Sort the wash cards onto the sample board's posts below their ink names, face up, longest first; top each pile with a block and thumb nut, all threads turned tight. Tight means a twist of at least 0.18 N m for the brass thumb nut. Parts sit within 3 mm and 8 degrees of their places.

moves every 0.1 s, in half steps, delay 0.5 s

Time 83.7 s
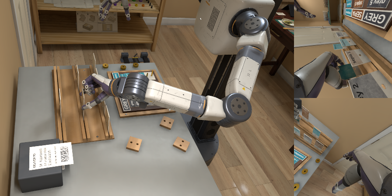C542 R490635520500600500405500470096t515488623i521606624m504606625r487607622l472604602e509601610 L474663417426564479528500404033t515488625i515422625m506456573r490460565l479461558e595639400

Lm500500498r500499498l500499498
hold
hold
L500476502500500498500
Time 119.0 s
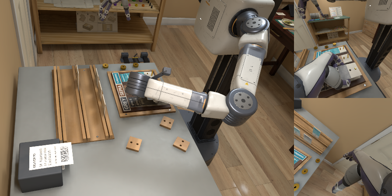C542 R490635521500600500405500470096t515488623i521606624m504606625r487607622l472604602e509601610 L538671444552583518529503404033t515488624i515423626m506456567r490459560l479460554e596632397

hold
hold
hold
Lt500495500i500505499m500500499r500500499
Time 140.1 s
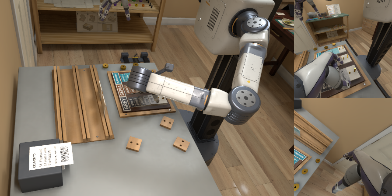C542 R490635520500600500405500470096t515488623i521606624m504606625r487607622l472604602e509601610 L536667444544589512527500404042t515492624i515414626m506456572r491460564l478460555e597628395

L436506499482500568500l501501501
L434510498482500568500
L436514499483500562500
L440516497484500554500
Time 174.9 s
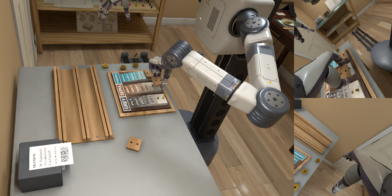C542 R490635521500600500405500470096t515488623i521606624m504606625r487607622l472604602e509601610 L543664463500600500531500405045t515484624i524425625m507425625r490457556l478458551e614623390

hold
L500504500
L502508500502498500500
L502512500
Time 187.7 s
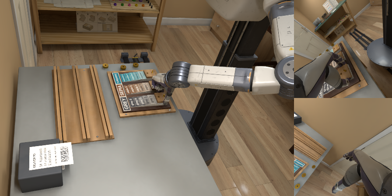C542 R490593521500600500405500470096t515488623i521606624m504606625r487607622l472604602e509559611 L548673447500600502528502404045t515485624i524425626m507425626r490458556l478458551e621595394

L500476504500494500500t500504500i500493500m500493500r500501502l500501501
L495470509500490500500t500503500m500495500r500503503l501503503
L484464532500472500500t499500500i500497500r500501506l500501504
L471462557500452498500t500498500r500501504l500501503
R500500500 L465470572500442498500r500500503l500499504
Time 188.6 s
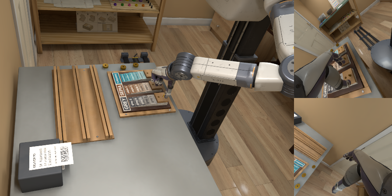C542 R490593520500600500405500470096t515488623i521606624m504606625r487607622l472604602e509559611 L545666452500600501543501409057t515490625i524418626m507418626r490460561l478460554e622593393

L456504585498424500500r500500502l500500501
L453508591498418500500
L450514597498416500500
L452520597498420500500
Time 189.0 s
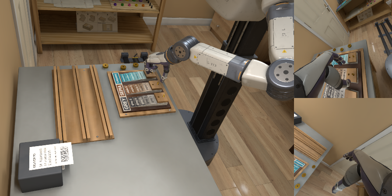C542 R490593520500600500405500470096t515488623i521606624m504606625r487607622l472604602e509559610 L538662468500600501577501436055t515488625i524418626m507418626r490460564l479461558e618600396

L460522586498434500500
L467524573498446500500
L478524550498462500500
L486522531498478500500
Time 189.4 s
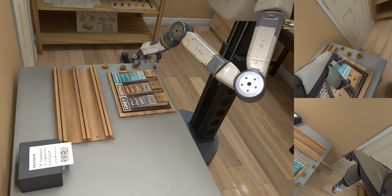C542 R490593520500600500405500470096t515488623i521606624m504606625r487607622l472604602e509559610 L527664489500600501600500493055t515488625i524418626m507418626r490460566l479461560e605630423

L495514511498490500500
Le494498503
hold
L500500500
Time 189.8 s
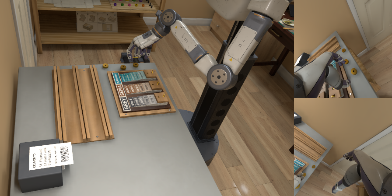C542 R490593521500600500405500470096t515488623i521606624m504606625r487607622l472604602e509559610 L520668504499600501595500533055t515488625i524418626m507418626r490460566l479461560e596640449

L500502500t500495500i500505500m500506500
L500512500
L500522500t500495500i500505500m500506500
L500530498t500496500i500506500m500506500
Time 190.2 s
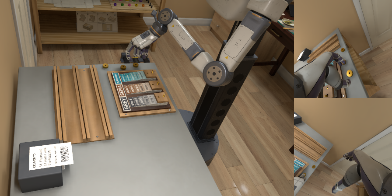C542 R490593520500600500405500470096t515488623i521606624m504606625r487607622l472604602e509559610 L519670505499600500593501537055t515488625i524418626m507418626r490460566l479461560e595641452

L500534498t500496500i500506500m500506500
L500530498t500496500i500506500m500506500
L500524500t500496500i500506500m500506500
L500518500t500495500i500506500m500506500
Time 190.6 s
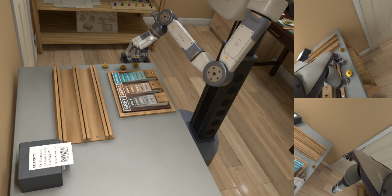C542 R490593521500600500405500470096t515488623i521606624m504606625r487607622l472604602e509559610 L519672505499600500593500537046t515484625i524423626m507424626r490460566l479461560e595641452

L500514500t500495500i500506500m500506500
Lt500495500i500506500m500506500
Lt499495500i500506500m500506500
Lt499499499i500507499m500502499
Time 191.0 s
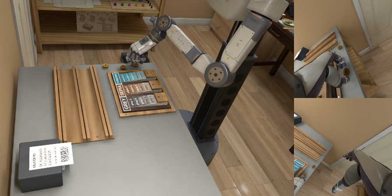C542 R490593520500600500405500470096t515488623i521606624m504606625r487607622l472604602e509559610 L519678505500600500593500537034t515479625i524430626m507431626r490460566l479461560e597641452

L502500500500500498500t500494498i499503498m500503498
Lt502487497i499504498m499505497r500500498l500500498
Lt502482496i498505498m499506497r500500497l501500497
Lt502484496i499507498r500500497
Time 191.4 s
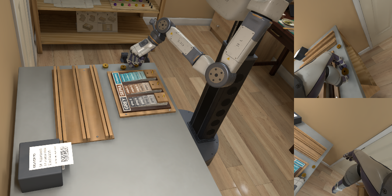C542 R490593520500600500405500470096t515488623i521606624m504606625r487607622l472604602e509559610 L519680505499600500593501537021t515474625i524438626m507439626r490460566l479461560e598642452

Lm500507497r500500497l501499497
Li499508497r500500497
Lr500500497l500500498
L498496500r500500497l500500498
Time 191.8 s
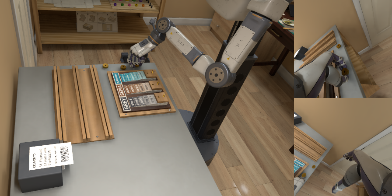C542 R490593520500600500405500470096t515488623i521606624m504606625r487607622l472604602e509559610 L519680505500600500593500537019t515473624i524439625m506440625r490460565l479461559e598642452

L500482500
L504462496500496500500i498508498r500499498l500499498
L518446480500490500500e502496486
L535436460500484500500e513498475
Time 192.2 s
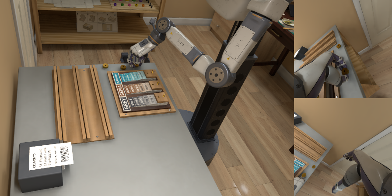C542 R490593520500600500405500470096t515488623i521606624m504606625r487607622l472604602e509559610 L519680505500600500593500537018t515473624i524439625m506440625r490460560l479460555e598642452

L554440438500476500500r499499499l500499499e532500465
L567452429500474500500e547500463
L564472431500476500500e553498462
L553490444498482500500m500506498r500499499l500500499e548498467
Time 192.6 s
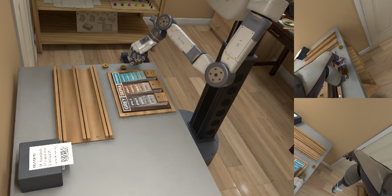C542 R490593520500600500405500470096t515488623i521606624m504606625r487607622l472604602e509559610 L520675504500600500592500538018t515473624i524438625m506440625r491460558l479460553e598642452

L537508462498488498500e537498476
L518516480500492498500
L507514491
hold
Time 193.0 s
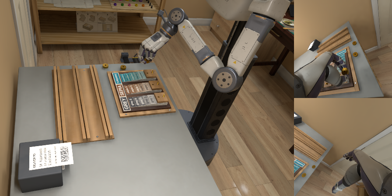C542 R490593520500600500405500470096t515488623i521606624m504606625r487607622l472604602e509559611 L531663492499600501585500553018t515473624i524438626m506440625r490459557l478458552e603641445

L500500500498500500500
hold
hold
hold
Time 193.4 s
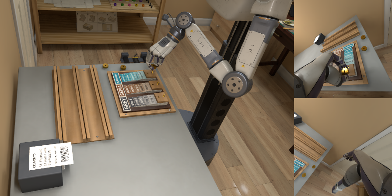C542 R490593520500600500405500470096t515488623i521606624m504606625r487607622l472604602e509559611 L538665485500600501580500560018t515472624i524438626m507439625r490458556l478459551e611641440

L500504500
L498508500
L498512500
L500512500
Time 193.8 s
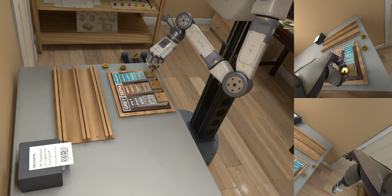C542 R490593520500600500405500470096t515488623i521606624m504606625r487607622l472604602e509559610 L538665484500600500580500560018t515472624i524438626m507439625r490458556l478459551e612641440

L500512498
L500510498
L500510500
L500510500
hold
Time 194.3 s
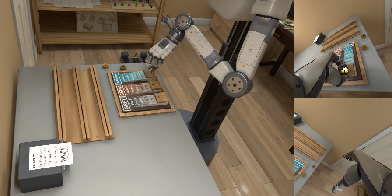C542 R490593520500600500405500470096t515488623i521606624m504606625r487607622l472604602e509559610 L537667485500600500580500560018t515472624i524438626m507439625r490458556l478459551e612641440

hold
hold
L500500502500518500500t502484496i499510497m499508497r500499500
L500500502500542500500
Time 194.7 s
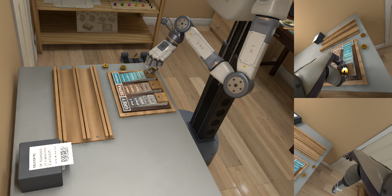C542 R490593520500600500405500470096t515488623i521606624m504606625r487607622l472604602e509559610 L537669484500600500580500560018t515472624i524438626m507439625r490458556l478459551e613641440

L500500502502574500500t502483495e508454412
L500500502502598500500
L500500502500610500500
L500500504500612500500e484410399
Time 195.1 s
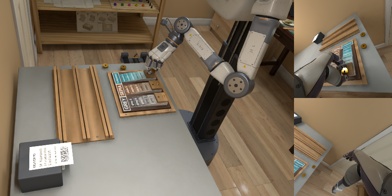C542 R490593520500600500405500470096t515488623i521606624m504606625r487607622l472604602e509559610 L537670484500600500580500560018t515472624i524438626m507439626r490458556l478459551e613641440

L502500504502612500500
L502500504502610498500
L502500504502604498500
L500498502502598500500
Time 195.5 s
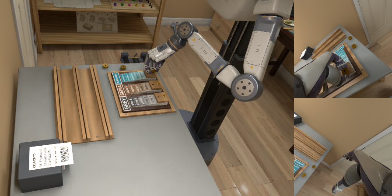C542 R490593520500600500405500470096t515488623i521606624m504606625r487607622l472604602e509559610 L537670484500600500599500516018t516472624i525439626m506440625r490457556l478459551e615632424

L502500502502594500500e429440484
L502500502502590498500
L502500502500592498500
L502500502500600500500
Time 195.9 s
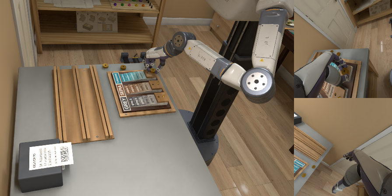C542 R490593520500600500405500470096t515488623i521606624m504606625r487607622l472604602e509559610 L537670485500600499574499433018t516472624i525439626m506440625r490457556l478459551e605610405

L502500502500608500500
L504500502500614498500t499483495i497510496
L504500502500614498500
L504500500498612500500e416492563
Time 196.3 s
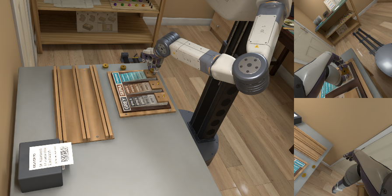C542 R490593520500600500405500470096t515488623i521606624m504606625r487607622l472604602e509559610 L537670485499600500525500403018t517472624i525439626m506441625r490457556l478459551e594602403

L502500500498612500500
L502500500498614500500e422474565
L502500500498614500500
L502500500498614500500
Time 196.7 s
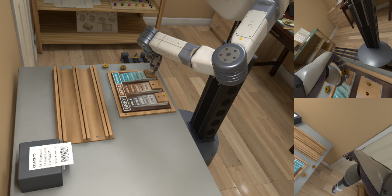C542 R490593520500600500405500470096t515488623i521606624m504606625r487607622l472604602e509559610 L538670485499600500452500412018t517473624i524439626m506441625r490457556l478459551e579602411

L502500500498614500500e451474555
L500500500498612502500e448450550
L500500500498608502500
L500498500498588500500e470466533
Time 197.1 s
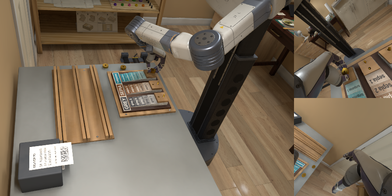C542 R490593520500600500405500470096t515488623i521606624m504606625r487607622l472604602e509559610 L538670485499600501404500474018t516473624i523439625m506441625r490457556l478459551e563599424

L500498500498566500500t498482495
L500500500500536500500
hold
hold
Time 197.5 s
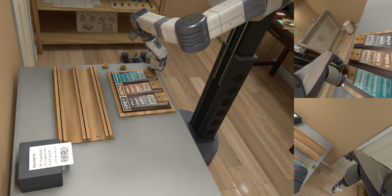C542 R490593520500600500405500470096t515488623i521606624m504606625r487607622l472604602e509559610 L538670485500600501415499552018t516473624i524439625m506441625r490457556l478459551e552592435

hold
L500500504500498502500t499488497i499507498m500504498
L498502504500492502500t500496499i500502499m500501499
L498502504500478500500t500502500i500499500m500499500
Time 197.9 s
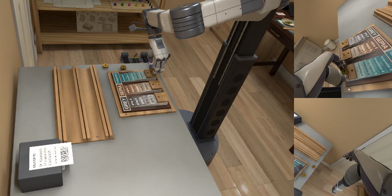C542 R490593520500600500405500470096t515488623i521606624m504606625r487607622l472604602e509559610 L538670484500600500449500586018t516473624i524439625m506441625r490457556l478459551e548587439

L498500502500458500500t500504500i499497500m500498500
L500502502500428500500t500506500i499495500m500495500
L500502500500400500500t500504500i500493499m500491499r500502504l500501501e526524467
L500500500502388500500t500501500i500496500r500501504l501502505
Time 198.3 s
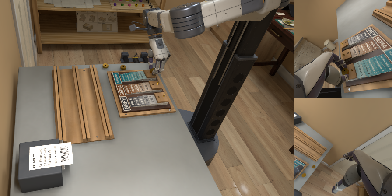C542 R490593520500600500405500470096t515488623i521606624m504606625r487607622l472604602e509559610 L538670485499600500448500585019t515472624i524438625m506439625r490457556l478459551e548587439

L498498498502386500500t500499500m500496500r500501507l501501504
L500500498502386500500m501500500r500501505l500501503e549518439
L500500498500388500500t500499500r500501505l500500502
L500500498500388500500m500501500r500500502
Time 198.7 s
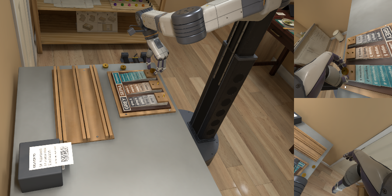C542 R490593521500600500405500470096t515488623i521606624m504606625r487607622l472604602e509559610 L538670485500600500420500560028t515477624i523433625m506435626r490457556l478459551e550590437

L500502500502386500500r500500502l500500502e575510428
L500500500502384502500
L502500498502386502500l500500502
L502500498502388500500e586496439
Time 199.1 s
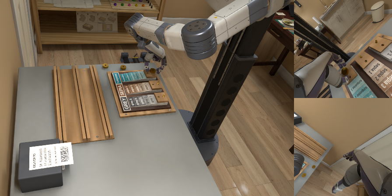C542 R490593520500600500405500470096t515488623i521606624m504606625r487607622l472604602e509559611 L538670485500600500402500481032t515477624i523430625m506429625r490459564l478461556e558595427

L502500500502388500500l501500501
L500498502500396502500
L504500502502404502500e581530477
L502498504502410502500l500500501e595566497
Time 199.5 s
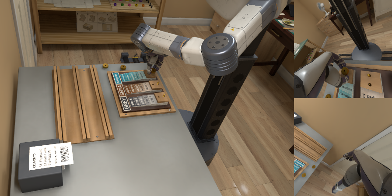C542 R490593520500600500405500470096t515488623i521606624m504606625r487607622l472604602e509559611 L538670485500600499456499410031t515477624i523430625m506430625r490460566l478461558e577597410

L504500500500408502500e593578513
L502500500498406502500
L500500500500400502500
L498498502500390504500
